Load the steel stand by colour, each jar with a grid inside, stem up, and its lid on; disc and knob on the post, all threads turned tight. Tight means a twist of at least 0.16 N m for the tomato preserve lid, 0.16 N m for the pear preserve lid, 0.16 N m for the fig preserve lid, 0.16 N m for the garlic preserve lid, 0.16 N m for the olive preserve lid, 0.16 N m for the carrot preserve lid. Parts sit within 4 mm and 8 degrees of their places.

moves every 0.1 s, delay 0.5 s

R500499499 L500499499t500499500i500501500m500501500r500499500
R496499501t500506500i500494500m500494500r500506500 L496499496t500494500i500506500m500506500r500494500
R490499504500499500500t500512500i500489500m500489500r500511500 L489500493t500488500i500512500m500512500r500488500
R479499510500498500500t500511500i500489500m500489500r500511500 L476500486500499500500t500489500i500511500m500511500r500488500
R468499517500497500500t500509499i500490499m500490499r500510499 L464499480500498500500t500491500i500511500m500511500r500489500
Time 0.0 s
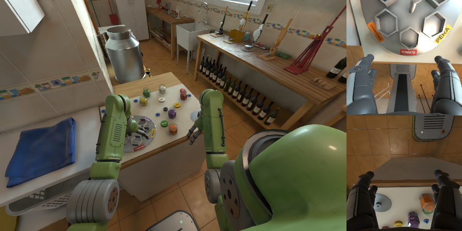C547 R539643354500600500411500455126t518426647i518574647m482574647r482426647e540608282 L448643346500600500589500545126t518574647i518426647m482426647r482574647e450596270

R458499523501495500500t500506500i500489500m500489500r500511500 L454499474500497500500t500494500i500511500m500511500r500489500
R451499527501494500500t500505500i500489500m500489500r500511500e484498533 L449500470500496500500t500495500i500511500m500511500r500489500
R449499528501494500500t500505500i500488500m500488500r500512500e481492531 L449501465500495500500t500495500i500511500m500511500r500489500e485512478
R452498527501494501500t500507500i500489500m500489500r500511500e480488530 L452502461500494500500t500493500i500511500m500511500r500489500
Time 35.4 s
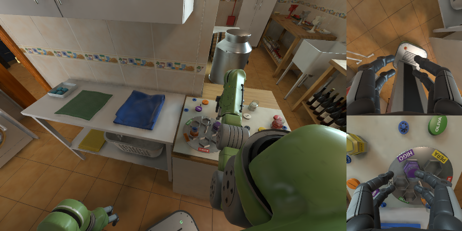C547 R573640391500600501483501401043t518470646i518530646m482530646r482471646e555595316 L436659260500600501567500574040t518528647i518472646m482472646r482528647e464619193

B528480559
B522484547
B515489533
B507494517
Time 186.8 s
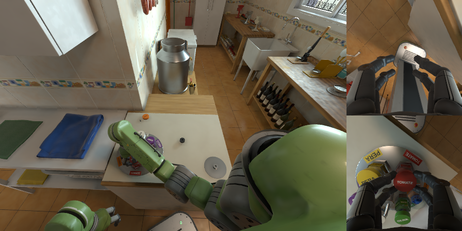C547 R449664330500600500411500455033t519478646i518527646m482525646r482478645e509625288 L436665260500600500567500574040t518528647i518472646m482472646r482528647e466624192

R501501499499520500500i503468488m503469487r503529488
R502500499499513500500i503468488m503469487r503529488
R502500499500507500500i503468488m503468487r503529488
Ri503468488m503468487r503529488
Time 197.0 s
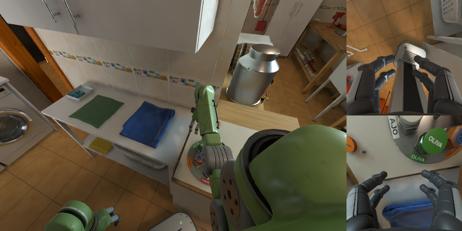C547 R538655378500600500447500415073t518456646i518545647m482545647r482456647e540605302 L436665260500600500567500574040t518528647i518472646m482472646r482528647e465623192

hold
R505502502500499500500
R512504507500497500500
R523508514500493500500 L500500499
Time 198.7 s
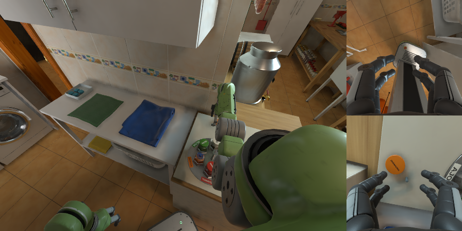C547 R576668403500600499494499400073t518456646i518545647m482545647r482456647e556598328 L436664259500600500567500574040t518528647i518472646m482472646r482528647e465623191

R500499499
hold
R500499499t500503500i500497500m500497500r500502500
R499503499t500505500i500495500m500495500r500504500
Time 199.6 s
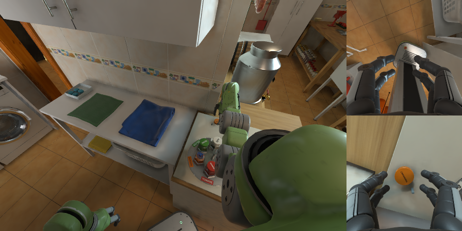C547 R582670407500600500504500400070t518457646i518543647m482543647r482457647e560595334 L436664260500600500567500574040t518528647i518472646m482472646r482528647e465622191

R499502499t500505500i500495500m500495500r500506500
Rt500505500i500495500m500495500r500505500
Rt500505500i500495500m500495500r500506500
Rt500505500i500495500m500495500
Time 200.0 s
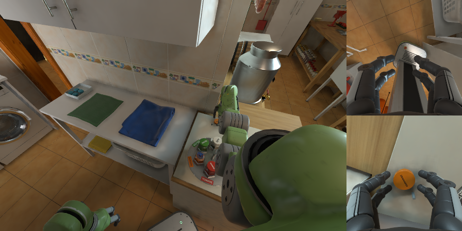C547 R582675407500600500504500400058t518464646i518538647m482537647r482463647e560596334 L436664260500600500567500574040t518528647i518472646m482472646r482528647e465622191

Rt500505500i500495500m500495500r500506500
Rt500505500i500494500m500495500r500506500
Rt501500500i500494500m500499500
Rt500499500i500499500r500506500
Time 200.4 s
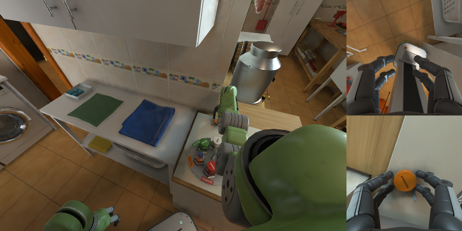C547 R582676407500600500504500400046t518470647i518532647m482532647r482466647e560597335 L436664260500600500567500574040t518528647i518472646m482472646r482528647e465622191

Rr500506500
Rr500507500
Rr500507499
Rr500507499
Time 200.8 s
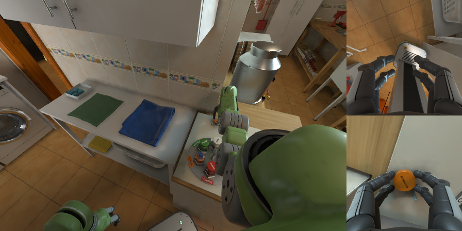C547 R582676407500600500504500400037t518474647i518527647m482528647r482470647e560597335 L436664260500600500567500574040t518528647i518472646m482472646r482528647e465622191

R500500496t500505499i500492498m500493499r500509498
R500494496t500514496i500479493m500480494r500521493
R498486497500499500500t500522492i500468487m500469488r500532487
R494471497t500522491i500467485m500467486r500534484
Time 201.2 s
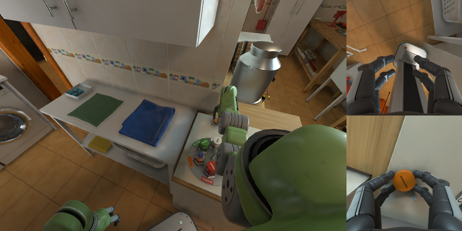C547 R582676407500600501504500400038t518473647i518527647m482528647r482472648e560597335 L436664260500600500567500574040t518528647i518472646m482472646r482528647e465622191

R487462492500497500500i500468486m500469487
R474457486500495500500r500533485
R461460479499492500500
R450469474499489500500
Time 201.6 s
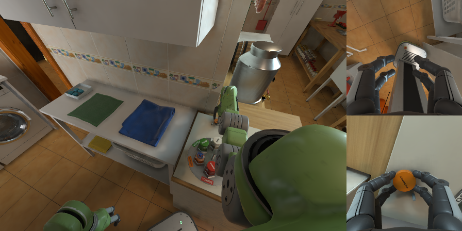C547 R582674407500600500504500400033t518476646i518525646m482525646r482475647e560597334 L436664260500600500567500574040t518528647i518472646m482472646r482528647e465622191

R445480472499487500500
R443490470499484500500
R442495470499481500500
R442498470499478501500
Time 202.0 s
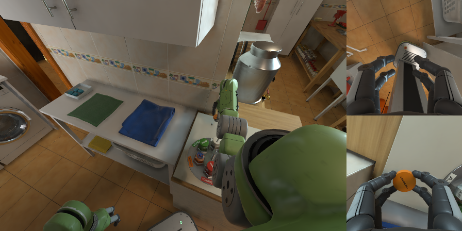C547 R575660403500600501510501400031t519477646i518524646m482525646r482476646e556596329 L435664259500600500567500574040t518528647i518472646m482472646r482528647e465622191

R442498470499476501500
R442498470499475500500
R441498470499474500500
R441499470499474500500
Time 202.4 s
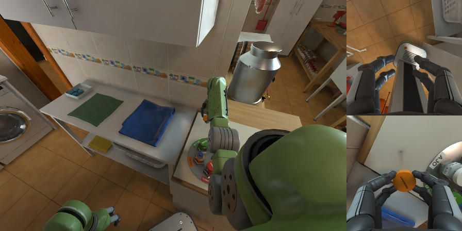C547 R553653392501600501530501404031t519477646i518524646m482525646r482476646e546598317 L436664260500600500567500574040t518528647i518472646m482472646r482528647e465622192

R442499470499475501500
R442499470499478501500
R443499470499480501500
R447499472499482500500
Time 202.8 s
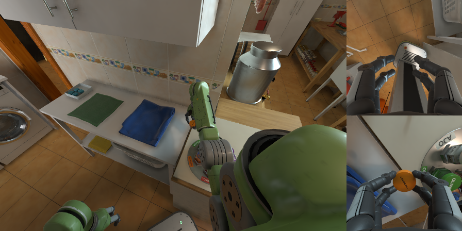C547 R529652381501600501560500420031t519477646i518524646m482525646r482476646e537600305 L436664260500600500567500574040t518528647i518472646m482472646r482528647e465622192

R453499476499485500500
R464499481500488501500
R474499486500491501500
R483499491500494501500
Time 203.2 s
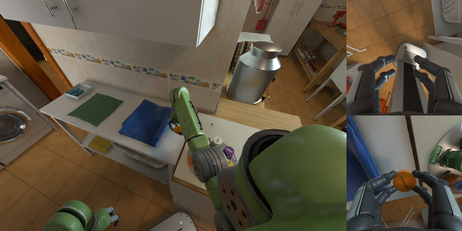C547 R506652369501600501583500444031t519477646i518524646m482525646r482476646e531601297 L436664260500600500567500574040t518528647i518472646m482472646r482528647e465622192

R490499494499496501500
R496499497
hold
hold
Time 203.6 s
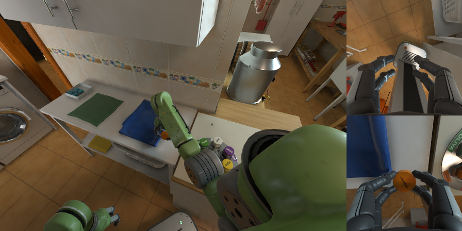C547 R488651360501600501592499462031t519477646i518524646m482525646r482476646e526601293 L436664260500600500567500574040t518528647i518472646m482472646r482528647e465622192

hold
hold
hold
R499499499
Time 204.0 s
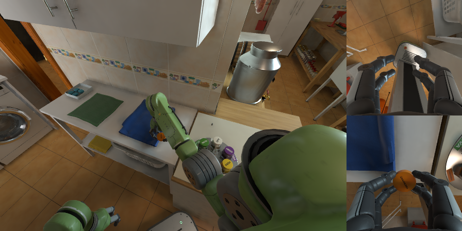C547 R484651358500600500594500466031t519477646i518524646m482525646r482476646e524600293 L436664260500600500567500574040t518528647i518472646m482472646r482528647e465622192

hold
Ri501468486m501469486r501533485
R501500499i501468486m501469486r501533485
Ri501468486m501469487r501533485
Ri501468486m501469487r501533485 B500500499
Ri501468486m501469487r501533485 B496500491
Ri501468486m501469487r501533485 B489500476
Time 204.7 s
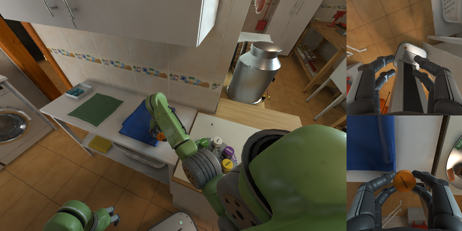C547 R484651358500600500594500466031t519477646i518524646m482525646r482476646e524600293 L436664260500600500567500574040t518528647i518472646m482472646r482528647e465622192

Ri501468486m501469487r501533485 B480501458
Ri501468486m501469487r501533485 B473501443
Ri501468486m501469487r501533485 B468502434
Ri501468486m501469487r501533485 B466502430
Ri502468486m502469487r502533485 B467502432
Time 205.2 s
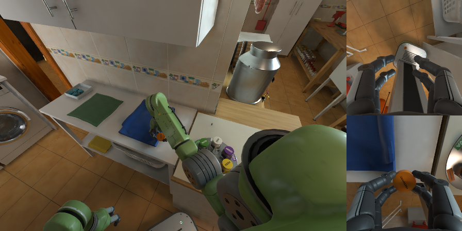C547 R484651358500600500594500466031t519477646i518524646m482525646r482476646e524600293 L436664260500600500567500574040t518528647i518472646m482472646r482528647e466622191

Ri502468486m502469487r502533485 B471501439
Ri502468486m502469487r502533485 B477501450
Ri502468486m502469487r502533485 B485501466
Ri502468486m502469487r502533485 B493500484
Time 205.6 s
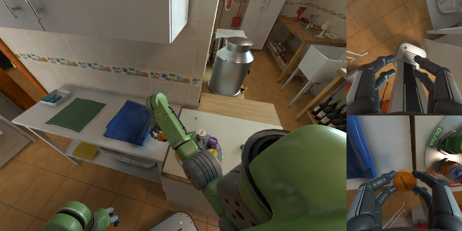C547 R484651357500600500594500466031t519477646i518524646m482525646r482476646e524600292 L436664259500600500567500574040t518528647i518472646m482472646r482528647e466622190

Ri502468486m502469487r502533485
Ri502468486m502469487r502533485
Ri502468486m502469487r502533485
Ri502468486m502469487r502533485
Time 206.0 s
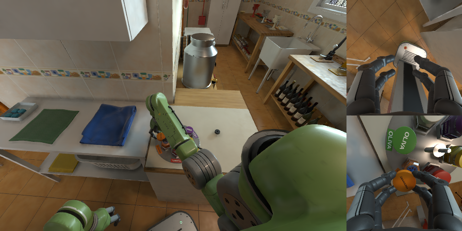C547 R483651358500600500594500466031t519477646i518524646m482525646r482476646e523601294 L435664260500600500567500574040t518528647i518472646m482472646r482528647e464623193

Ri502468486m502469487r502533485
R501498497501500500500i502468486m502469487r502533485
Ri502468486m502469487r502533485
Rt499520492i502468486m502469487r502533485
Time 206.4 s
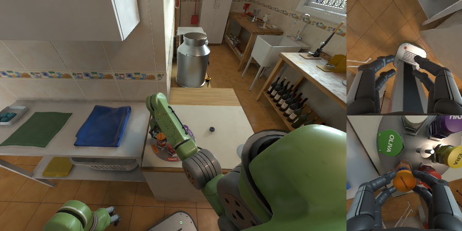C547 R484651358500600500594500466031t519477646i518524646m482525646r482476646e524600293 L436664260500600500567500574040t518528647i518472646m482472646r482528647e465622192

Ri502468486m502469487r502533485
Ri502468486m502469487r502533485
Ri502468486m502469487r502532485
R500499501i502468486m502469487r502532485
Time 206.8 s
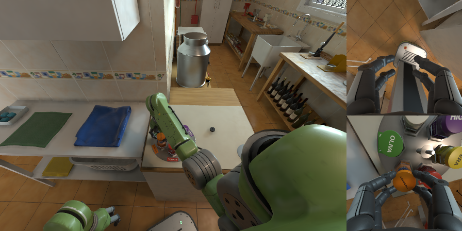C547 R484651358500600500594500466031t519477646i518524646m482525646r482476646e524600293 L436664260500600500567500574040t518528647i518472646m482472646r482528647e465622192

R500500502i502468486m502469487r502533485e498503504
R500503501i502468486m502469487r502532485e499508503 Le500500500
R501505500i502468486m502469487r502532486
Ri502468486m502469487r502532486
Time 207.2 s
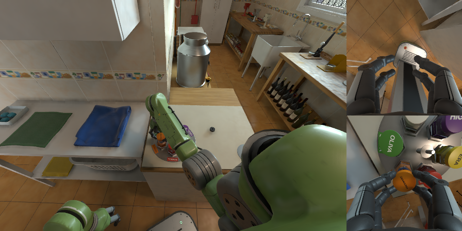C547 R484651358500600500594500466031t519477646i518524646m482525646r482476646e524601293 L436664260500600500567500574040t518528647i518472646m482472646r482528647e465622192

Ri502468486m502469487r502533485
Ri502468486m502469487r502533485
Ri502468486m502469487r502532486
R500500499i502468486m502469487r502532486
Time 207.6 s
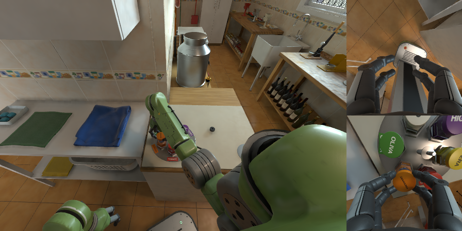C547 R484651358500600500594500466031t519477646i518524646m482525646r482476646e523601294 L436663260500600500567500574040t518528647i518472646m482472646r482528647e465622192

R500502499i502468486m503469487r502532485
R500504499i503468486m503469487r503533485
R500506499i503468486m503469487r503532485
R500507499i503468486m503469487r503532486
R501507499i503468486m503469487r503532486
R501506499i503468486m503469487r503533485
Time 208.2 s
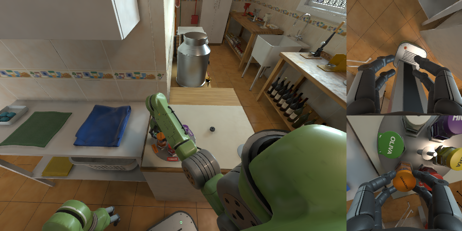C547 R484652358500600500594500466031t519477646i518524646m482525646r482476646e524602294 L436663260500600500567500574040t518528647i518472646m482472646r482528647e465622192

R501504499i503468486m503469487r503533485
R500502499500505500500i503468486m503469487r503532486
R501501499500515500500i503468486m503469487r503532486
R501501499500528500500i503468486m503469487r503532486
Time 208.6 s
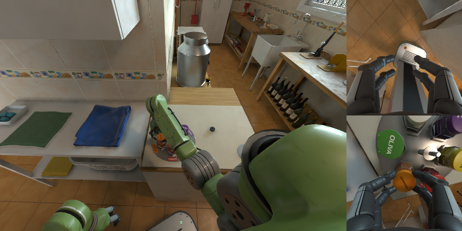C547 R483654358500600500594500466031t519477646i518524646m482525646r482476646e524603294 L436663260500600500567500574040t518528647i518472646m482472646r482528647e465622192

R501501499500542500500i503468486m503469487r503532486
R501501499500550500500i503468486m503469487r503532486
R501501500500553500500i503468486m503469487r503532486
R501501500500554500500i503468486m503469487r503532485
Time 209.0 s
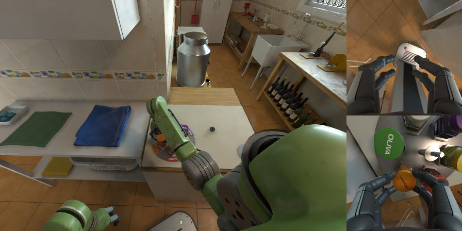C547 R483656358500600500593500464031t519477646i518524646m482525646r482476646e524605293 L436663260500600500567500574040t518528647i518472646m482472646r482528647e465622192

R501501499500554500500i503468486m503469487r503533485
R501501499500554500500i503468486m503469487r503532486
R501501500500554500500i503468486m503469487r503532486
R501501499500553500500i503468486m503469487r503532486
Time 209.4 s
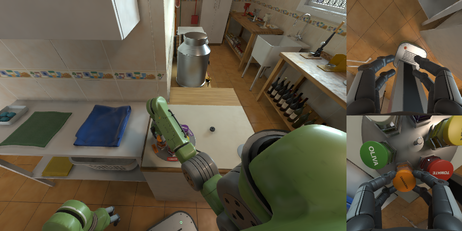C547 R484657358500600500562500422031t519477646i518524646m482525646r482476646e524608294 L436663260500600500567500574040t518528647i518472646m482472646r482528647e465622192

R501500499500553500500t498520492i503468486m503469487r503533485
R501501499500554501500i503468486m503469487r503532486
R501501500500554501500i503468486m503469487r503532486
R501500500500554500500i503468486m503469487r503532486e499503501
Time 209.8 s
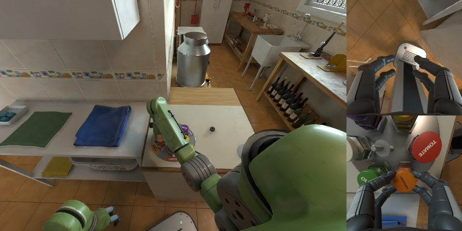C547 R484657358500600501490501400031t519477646i518524646m482525646r482476646e523612295 L436663260500600500567500574040t518528647i518472646m482472646r482528647e465622192

R501501499500554500500i503468486m503469487r503532486
R500501499500551500500i503468486m503469487r503532486e500501501
R501501500500545500500i503468486m503469487r503532486e500500501
R501501500500537500500i503468486m503469487r503532486e501499500
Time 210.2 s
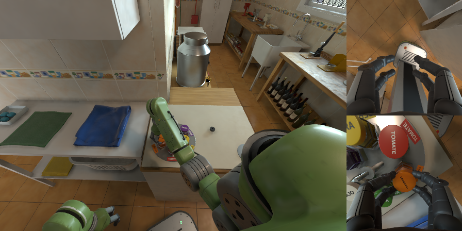C547 R484657358500600500424501435031t518476646i518524646m482525646r482476646e523616295 L436663260500600500567500574040t518528647i518472646m482472646r482528647e465622192

R501501500500529500500i503468486m503469487r503532486
R501501500500521500500t500521492i503468486m503469487r503532486
R501501500500514500500i503468486m503469487r503532486e501501500
R501501500500509500500i503469486m503469487r503532486
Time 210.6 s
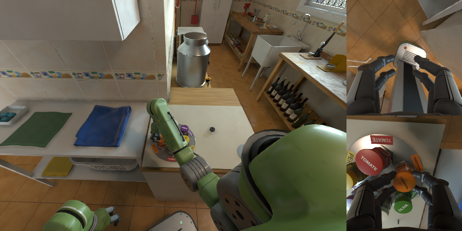C547 R484658358500600500400500504031t518476646i518524646m482525646r482476646e522619296 L436664260500600500567500574040t518528647i518472646m482472646r482528647e465622192

Ri503469487m503469487r503532486
Ri503469487m503468487r503532486
Ri503469487m503469487r503532486
Ri503469487m503469487r503532486
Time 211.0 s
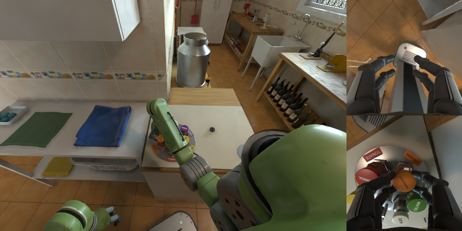C547 R484659358501600500411501545032t518476646i518524646m482525646r482476646e522619296 L436664260500600500567500574040t518528647i518472646m482472646r482528647e465622192

R501500499t500512496i502482494m502482494r502519494
Rt500501500i500498500m500498500r500502500
R501499500500504501500t500499500i500501500m500501500r500499500
Rt500499500i500501500r500499500
Rt500499500i500501500m500501500r500499500
R501500499t500498500i500501500m500502500r500498500
R501499499t500492500i500508500m500508500r500491500
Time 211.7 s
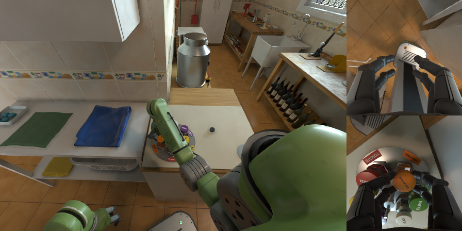C547 R484659358501600500413501549032t518476646i518524646m482526646r482476646e522619296 L436664260500600500567500574040t518528647i518472646m482472646r482528647e465622192

R501497499t500488500i500512499m500510500r500487499
R501493499t500492500i500512499m500507500r500490499
R501488499i500505500r500496500
R505480499500499500500
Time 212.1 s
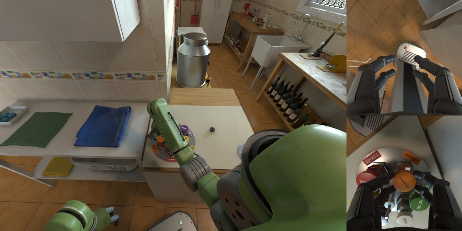C547 R484659358500600500414500552038t518473646i518527647m482528646r482474647e522619296 L436664260500600500567500574040t518528647i518472646m482472646r482528647e465622192

R514470499
R528468498500498500500i500499500
R546476498500496500500
R559488498500494499500
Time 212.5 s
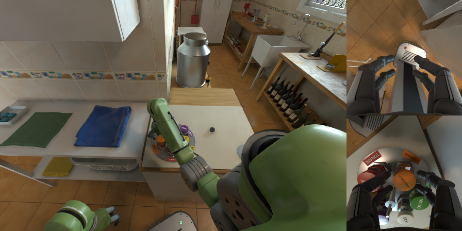C547 R484658358500600500415500552058t518462646i518537646m482536646r482463646e522619296 L436664260500600500567500574040t518528647i518472646m482472646r482528647e465622191

R565500499500492499500
R567508500500490499500
R566513500500488500500
R566515500499486499500
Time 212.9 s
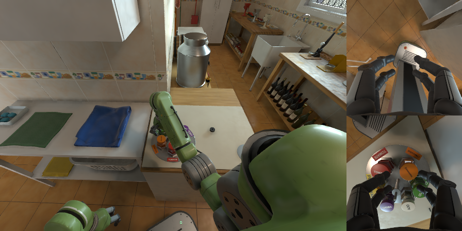C547 R490647358499600500414500551060t518462646i518538646m482537646r482462647e525612295 L436664260500600500567500574040t518528647i518472646m482472646r482528647e466622191

R565516498500485499500
R566516496500483499500
R566516494500481499500
R565515493500481499500e511507497
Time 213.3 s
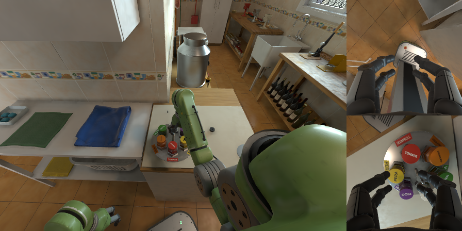C547 R514646358499600500409499541060t518462646i518538646m482537646r482462647e534610288 L436664260500600500567500574040t518528647i518472646m482472646r482528647e465622192

R565515492500481499500e512508500
R565515492500481499500
R566515493500481499500
R565516494501483499500
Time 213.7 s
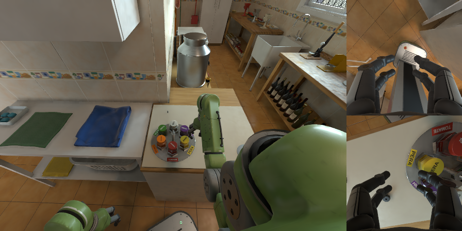C547 R541652358499600500402499521060t518462646i518538646m482537646r482462647e540612284 L436664260500600500567500574040t518528647i518472646m482472646r482528647e465622192

R566516494501485499500
R564515495500487499500
R560514496500488498500
R551512497501490498500
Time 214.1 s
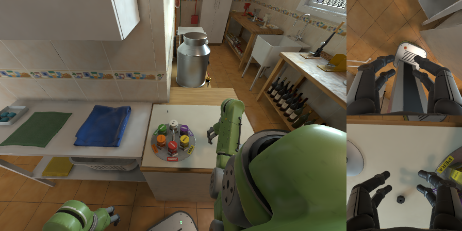C547 R568657355499600499400499494060t518462646i518538646m482537646r482462647e546613284 L436663260500600500567500574040t518528647i518472646m482472646r482528647e465622192

R539509498501492499500
R527505498501494499500
R517503499
R509501499500498499500
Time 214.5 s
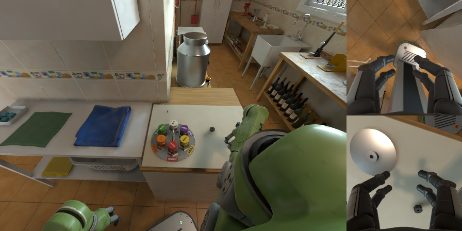C547 R594664353498600499404498473060t518462646i518538646m482537646r482462647e554613289 L436663260500600500567500574040t518528647i518472646m482472646r482528647e465622192

hold
hold
hold
hold
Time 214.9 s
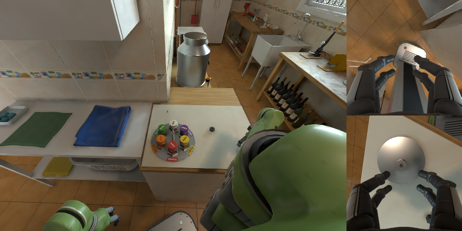C547 R611668352499600500408499461060t518462646i518538646m482537646r482462647e562612293 L436663260500600500567500574040t518528647i518472646m482472646r482528647e465622192

hold
hold
R498499499
hold
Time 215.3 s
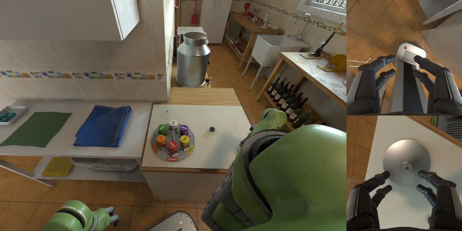C547 R614668352500600500408499460060t518462646i518538646m482537646r482462647e564612294 L436663260500600500567500574040t518528647i518472646m482472646r482528647e465622192

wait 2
R499501498t500505500i500495500m500495500r500505500
R498503496
R497506495t500505500i500495500m500495500r500505500
R497509495t500504500i500495500m500495500r500505500
R498512495t500504500i500495500m500495500r500505500
R499512497t500504500i500495500m500495500r500505500
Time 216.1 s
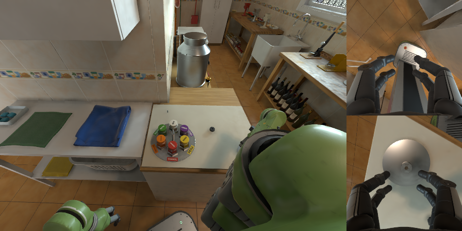C547 R613668352500600500408500460060t518462646i518538646m482537646r482462647e563612294 L436663260500600500567500574040t518528647i518472646m482472646r482528647e465622192

R499509498t500504500i500495500m500495500r500505500
R499506499t500504500i500495500m500495500r500505500
Rt500504500i500495500m500495500r500505500
Rt500504500i500496500m500495500r500505500
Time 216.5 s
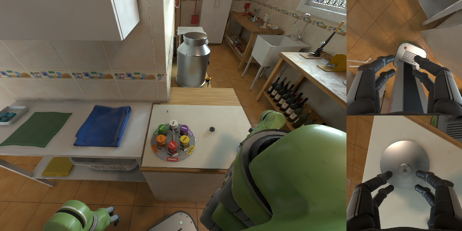C547 R613671350500600500408500460048t518468646i518533646m482531646r482468647e562614293 L436663260500600500567500574040t518528647i518472646m482472646r482528647e465622192

R498501499500500500500t500504500i500496500m500495500r500505500
Rt500504500i500496500m500496500r500505500
Rt500504500i500496500m500496500r500505500
Rt500504500i500496500m500496500r500505500
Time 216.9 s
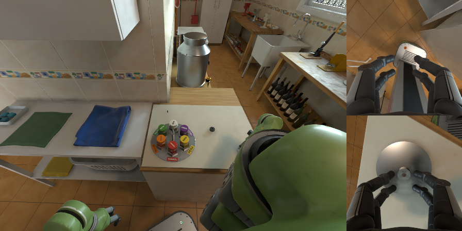C547 R613675349500600500408500460037t518473646i518527646m482525646r482474647e562616292 L436663260500600500567500574040t518528647i518472646m482472646r482528647e465622192

Rt500504500i500499500m500496500r500505500
Rt500499500i500501500m500496500r500505500
Rm500496500r500499500
Rm500496500r500498500
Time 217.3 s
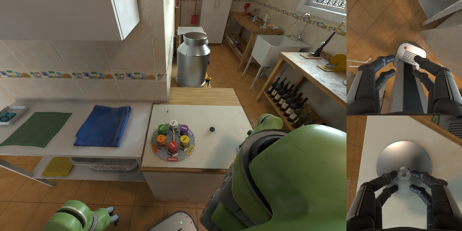C547 R613675350500600500408500460027t518478646i518522646m482520646r482478646e562616292 L436663260500600500567500574040t518528647i518472646m482472646r482528647e465622192

Rm500496500
Rm500496500
Rm500496500
Rm500496500
